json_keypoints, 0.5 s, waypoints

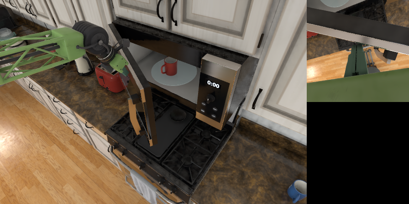R 931 -188 720, 44 -9 -89, -22 -98 -1, 0. Base. Camera 428 -650 1231, 57 40 -72, 49 -87 -8
{"arm": {"points": [878.0, -177.0, 827.5, 932.8, -178.0, 720.3, 928.4, -197.6, 720.1]}, "base": [0.0, 0.0, 0.000]}

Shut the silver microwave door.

{"arm": {"points": [960.7, -247.5, 822.8, 1022.3, -254.0, 719.6, 1017.0, -273.3, 719.6]}}
